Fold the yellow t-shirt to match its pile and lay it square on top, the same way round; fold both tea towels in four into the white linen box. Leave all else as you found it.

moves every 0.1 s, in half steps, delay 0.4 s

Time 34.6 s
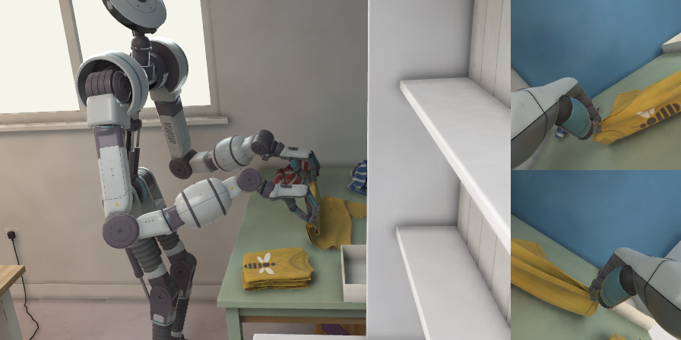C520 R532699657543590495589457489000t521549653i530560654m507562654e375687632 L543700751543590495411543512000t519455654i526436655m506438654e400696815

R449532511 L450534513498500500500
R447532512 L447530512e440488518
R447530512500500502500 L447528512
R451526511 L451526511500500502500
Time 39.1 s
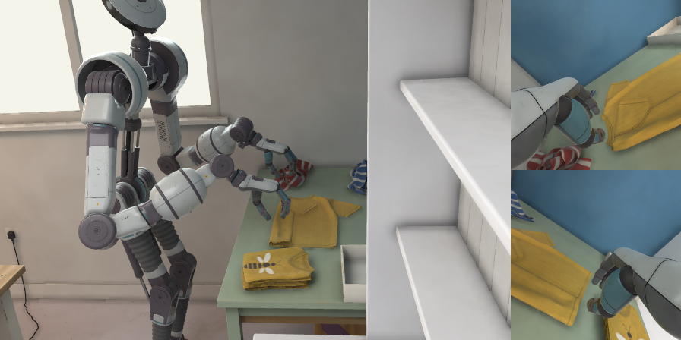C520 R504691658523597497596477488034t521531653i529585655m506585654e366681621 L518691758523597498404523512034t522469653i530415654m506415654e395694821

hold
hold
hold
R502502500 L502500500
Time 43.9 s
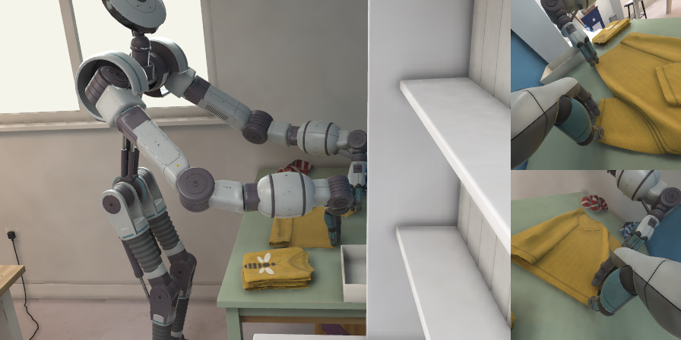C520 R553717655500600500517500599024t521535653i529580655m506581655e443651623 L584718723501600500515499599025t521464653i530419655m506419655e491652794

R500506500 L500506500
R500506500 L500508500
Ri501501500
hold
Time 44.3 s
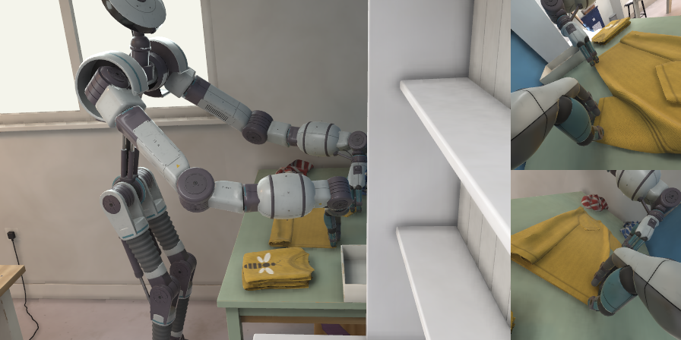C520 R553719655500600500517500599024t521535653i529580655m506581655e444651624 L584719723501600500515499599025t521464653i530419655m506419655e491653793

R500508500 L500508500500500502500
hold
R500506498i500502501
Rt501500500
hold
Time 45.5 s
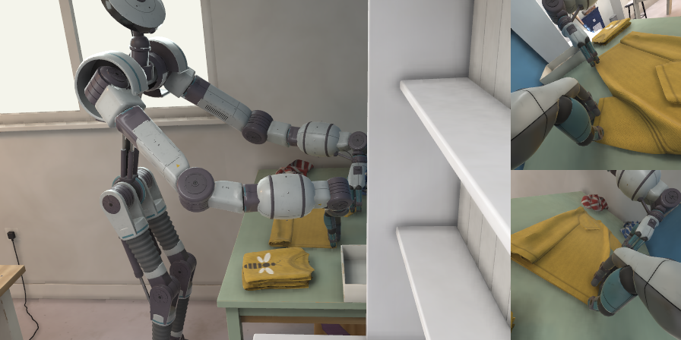C520 R553719656500600500517500599023t521536653i530579655m506579655e444651624 L584719723500600500515500599023t521464653i530421655m506421655e491652793

Rt500504500i500494500m500495500 Lt500495500i500506500m500506500
Rt500505500i500494500m500495500 Lt500495500i500506500m500506500
Rt500505500i500493500m500494500 L500508502t500495500i500507500m500506500
Rt500505500i500492499m500494500 Lt500494499i500507499m500506499
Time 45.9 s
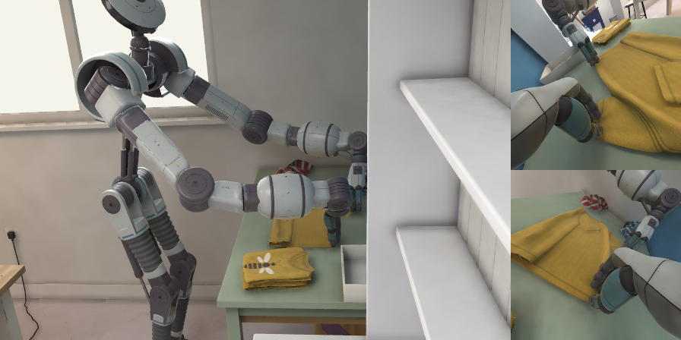C520 R553719656500600500517500599012t521541653i530573655m506573655e444651624 L584719723500600500515500599009t521457653i530427655m506429655e492652793

R499508496t500506500i500492499m500494500 Lt500494499i500507498
Rt500505500m500495500 Lt500493499i500503499
R500508498t500506499 Lt501489496i500509497m500504498
Ri499494498m500497498 Lt503478492i499516494m501508496
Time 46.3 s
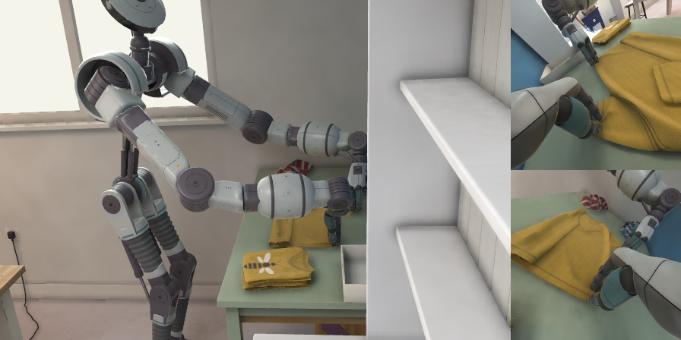C520 R553718656500600500517500599001t521546653i530567656m506566655e444651624 L584719723500600500515500599000t521452654i530433656m506436655e492652793

Rt502518494i499487495m501493496 Lt504468486i498524490m501511494
Rt503529489i498480492m501490495 Lt504468486m501510495
Rt504534485i498478490m501488494 L500508500i498522490
L500508500
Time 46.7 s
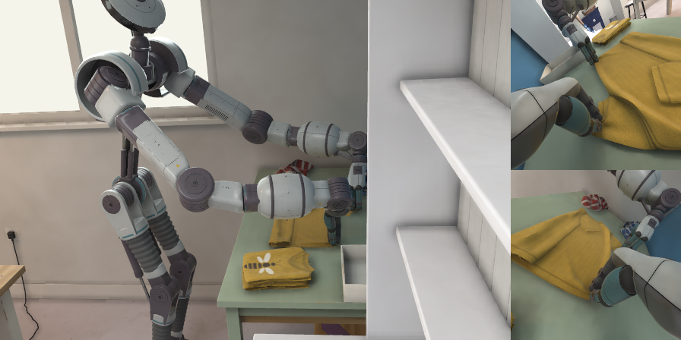C520 R553718656500600500517500599000t521548654i530564655m505563656e444651624 L584719723500600500515500599000t521451654i530435655m505438655e492652793

R500506500i495482491
hold
R502506500t506529487i497481491
hold
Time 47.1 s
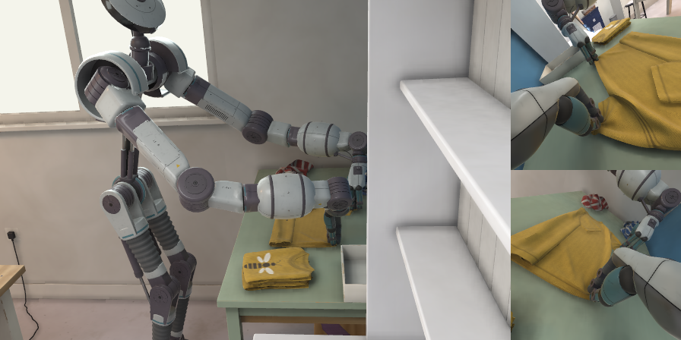C520 R553719655500600500517500599000t521549654i532559654m504560655e444651624 L584719723500600500515500599000t520445652i531439654m505443652e492652793

hold
R500508500
hold
hold
R502508500
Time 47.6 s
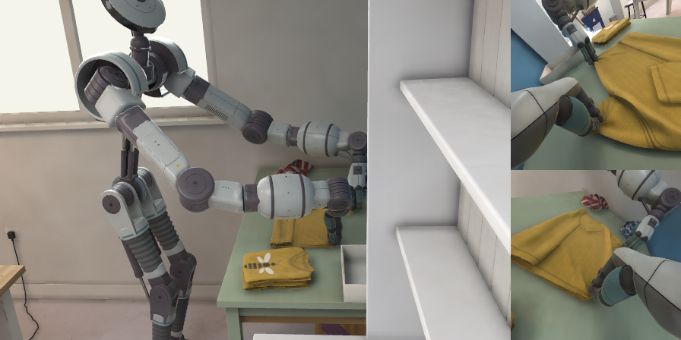C520 R553719656500600500517500599000t519553652i530561654m504558653e444651624 L584719724500600500515500599000t520445652i531438655m505443653e492652793

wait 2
R500502500500500498500 L498494500500500498500
R498496498501500496500 L494478501499498496500
R496490499501500494500 L490462502498498492500
R494484499499500494500 L484450504498498492500
R490480502498500492500 L476450503498498492500
R488482501500500492500 L470454505498496492500
R486486501500500492500 L468458505498494492500
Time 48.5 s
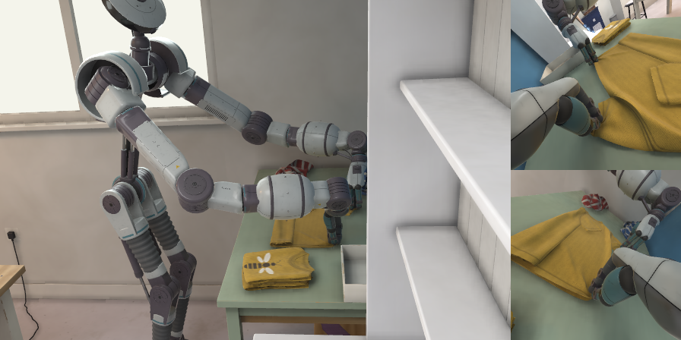C520 R553718655502600500517500599000t519553652i530561654m504558653e441652622 L583716724502600500514500599000t520445652i531438655m505443653e489655797

R486486503500500492500 L465460508498492492500
R484486504500500492500 L459466507496490493500
R482486504500500492500t503498501i499504500m501507501 L453470509496490493500
R478490503498500492500 L450474507496490493500t502504502i499498500m501493502
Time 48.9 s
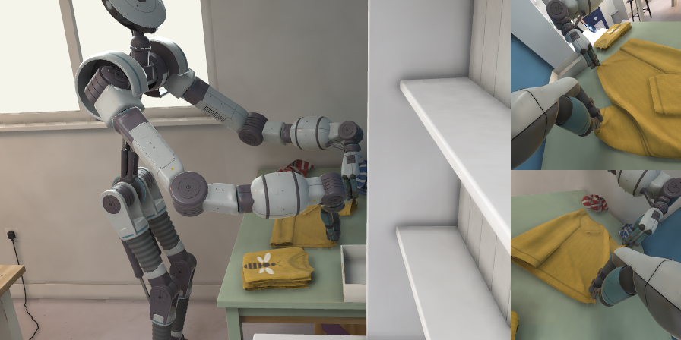C520 R551714655508600499517500599000t519553652i530561654m504558653e436654618 L579706724509600499512500599000t520445652i531438655m505443653e484659807

R478492501498500490500 L448478508496488493500
R476494503500500492500t503507497i500495498m501500499 L446486508496486493500
R474496504500500492500m501497499 L447490510497486495500t502498499i499505498m500498501
R479496505500500492500t502504499i500496499m500498500 L449492509495488495500t501497498
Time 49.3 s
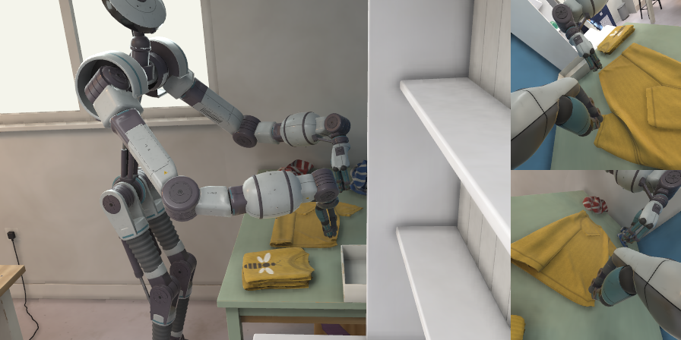C520 R548711656514599498517500599000t519553653i530563655m505561654e430655614 L570698726515599498505501600000t520445652i531437655m505443653e476664817

R480498504t502501500i500499500m500499500 L457494508495488495500t501499499i500505498m499498501
R484500504499500496500 L462500504497490497500t501500499i500504498m499497501
R488502503499500496500t501501500 L472500504497492497500t500503500i500502499m499496501
Rt501501499 L484502504t500502500
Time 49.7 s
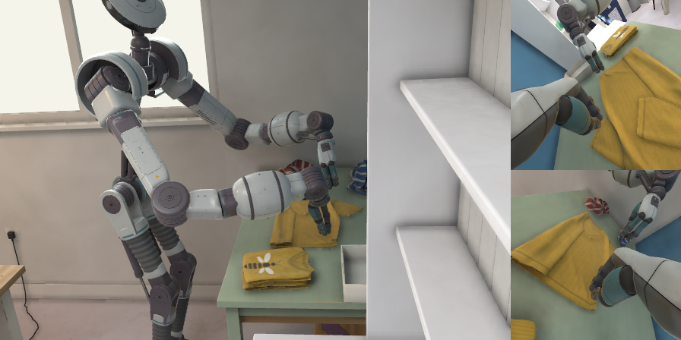C520 R544709657521598497517500599000t520552652i530564654m506564654e422657611 L559694727521598497495504600000t521445652i530434655m506439653e466669826

R498500498 Li500501500
hold
Rt501503499
hold
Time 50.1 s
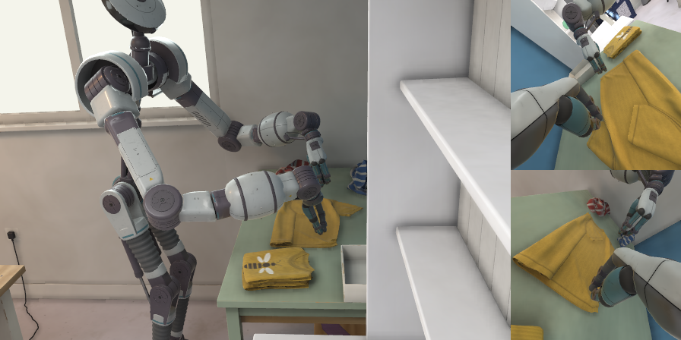C520 R541709657524597496517500599000t520551653i530565655m506563654e419658610 L552693729524597496488507599000t520447651i531434655m505437654e459672830

hold
hold
L498502500m500501500
R498502500
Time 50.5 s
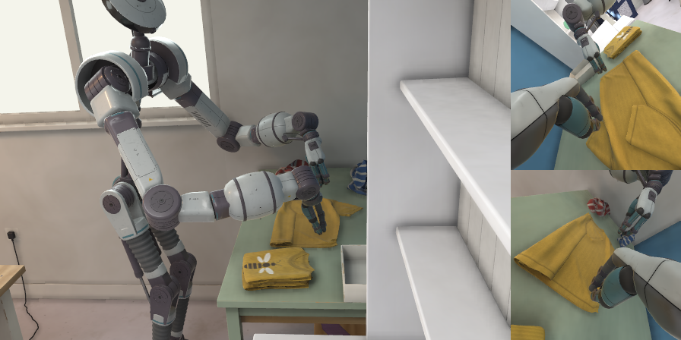C520 R541709657524597496517500599000t520551652i530564655m506563654e419658609 L552693729524597496488507599000t519447652i531435655m505435654e460672830

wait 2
Lm501501500
R502500500500500502500t501500500i500502500m500502500 L508502498500496502500t501503500i500499500m500498500
R506500499503500505500t501488501i501512501m500513501 L524504497499488506500t501514501i501488501m500488501
R510500500507500511500t501478501i501520501m500520502 L540506495496482511500t501525502i501480502m499480502
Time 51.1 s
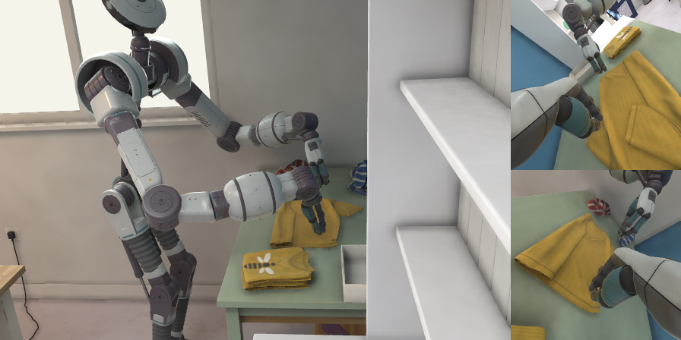C520 R541709657524597496517500599000t520551652i530564655m506563654e419658609 L552693729524597496488507599000t519448652i531435655m505436654e459672830

R514500499507502515500t501474500i500522500m500521500 L552512494495476515500t501526501i499479501m501480500
R516500500506502517500i499518499m500514499 L556518494495472515500i499483499m501486499
R518500500506502517500t500492500i499510499m500510499 L556522494495470515500t500507499m501490499
R519498502508502517500 L552524494495470515500t500502500
R519500504508502519500i499500500 L549526497496470517500i500499499m500497500
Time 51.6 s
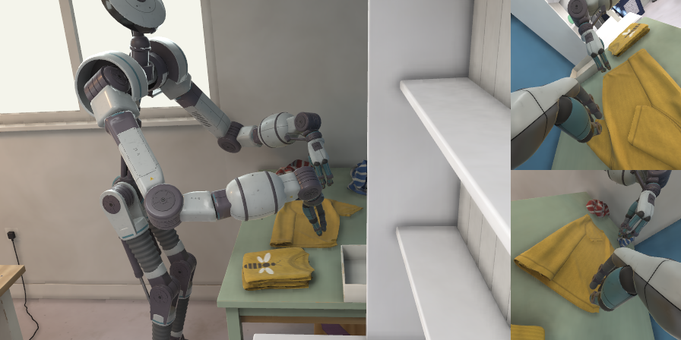C520 R542708657518598500517497598022t521536653i531579656m506579655e423657611 L558694728519598496479508597025t520465653i532420657m505421656e463672825

R522502505505502515500t501501500 L545528498497468513500
R524506507497502507500i500499500 L543534499502466508500t501499501i499501500
R523514509492502502500 L538542497507466505500t501499500
R523518511492502502500 L534544496509464502500
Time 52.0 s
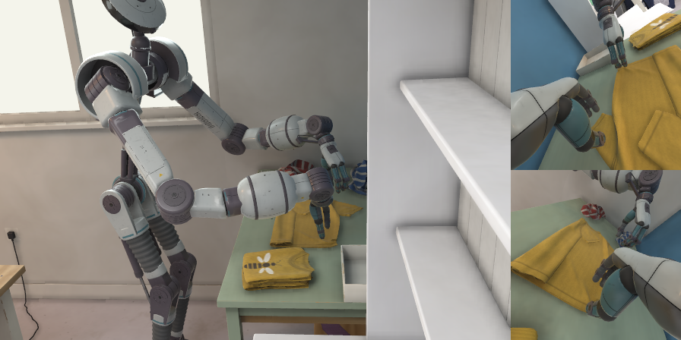C520 R545708658506600505519494598048t521524653i530593655m506591654e432655616 L568699727507600495458507590049t521477653i531407655m506408655e467672816

R523522509492502502500 L526546496506468501500
R516526509 L518548498504478501500
R509524504496500499500 L512544499504486499500
R507520503 L506534499502492498500
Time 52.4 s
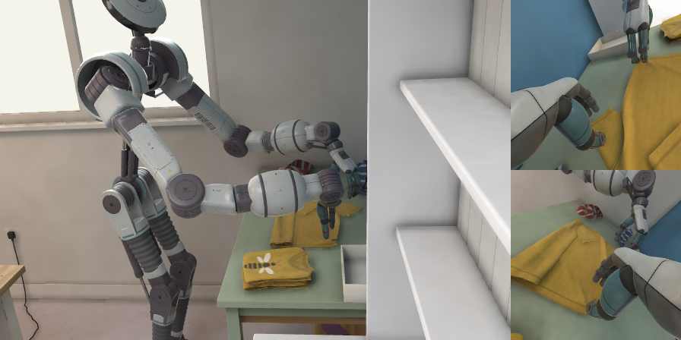C520 R549711659501600504521496598047t521524653i530592655m506592654e439653620 L577707726500600498437502578048t521476653i530408655m506408655e469673809

R502514502 L502522500
R500508500
R500502500
hold
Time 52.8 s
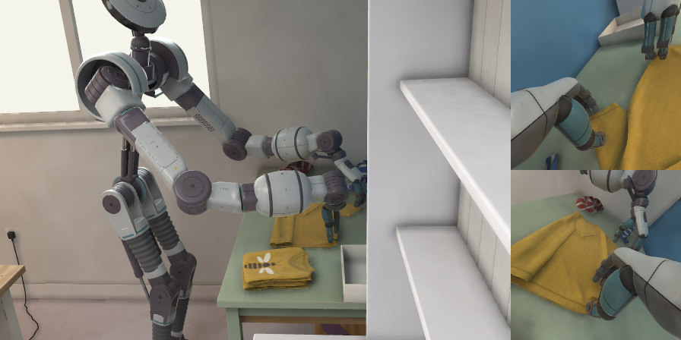C520 R553716660500600500521500598047t522524653i530592655m506592654e441653623 L581716726499600500426499567048t521476653i530408655m506408655e467674805

hold
R500502500 L500502500
R500504500 L500504500
R500506500 L500508500
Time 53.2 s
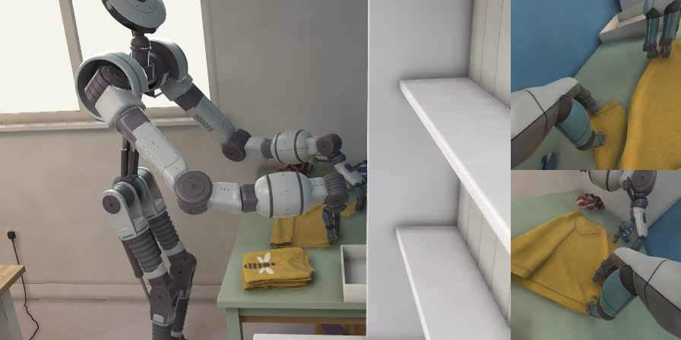C520 R553717661500600500521500598047t522524653i530592655m506592654e441653624 L581718726500600500426500567048t521476653i530408655m506408655e467675804

R500508500 L500508500
R500508500 L500508500
R500508500 L500508500
R500508500 L498508500
R500508500
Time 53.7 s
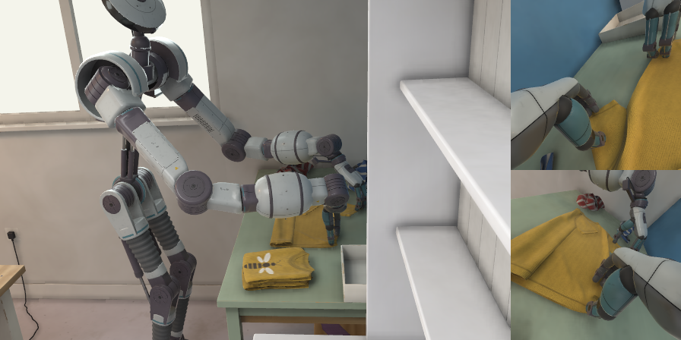C520 R553718661500600500521500598047t522524653i530592655m506592654e441654624 L581719726500600500426500567048t521476653i530408655m506408654e467675804

hold
Ri500501500 L500508500i501500499
hold
hold
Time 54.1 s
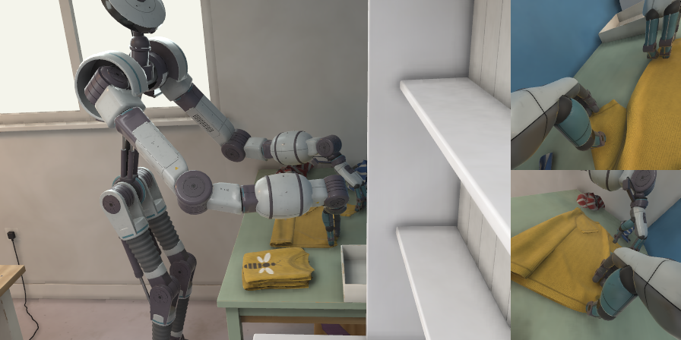C520 R553719661500600500521500598047t522524653i530591654m506592654e442654625 L581719726501600500426500567047t521476653i529408655m506408654e467675804

hold
Rt500503500i500498500m500497500 Lt500497500i500502500m500503500
Rt500505500i500496500m500495500 L498508502t500496500i499503500m500504500
L497506503t500496500
R502506498t500504500i500496500m500495500 L495506505t500496501i500503501m500504501
Rt500504500i500496500m500495500 L495506505t500496501i500503501m500504501
Rt500504500 L495506505t500496500i500504500m500504500
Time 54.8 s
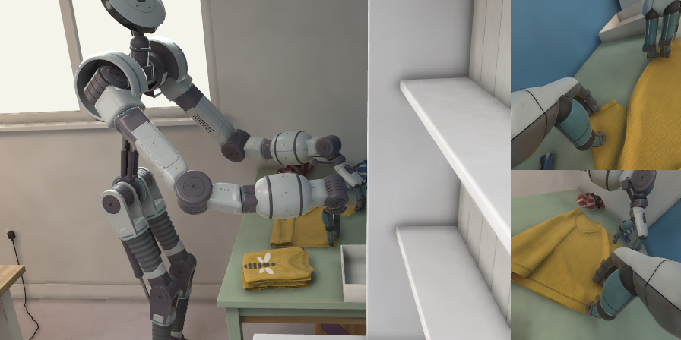C520 R553719661500600500521499598043t521526653i530590654m506589654e442654625 L581719726501600500426500567044t521475653i530410654m506410654e466675804

R500506498t500504500i500496500m500495500 L495508505t500494500i500506500m500505500
Rt500505500i500496500m500495500 L497508505t500494500i500506500m500505500
Rt500505500i500496500m500495500 L497508505i500505500m500504500
Rt500505500i500496500m500495500 L495508505t500494500i500506500m500505500
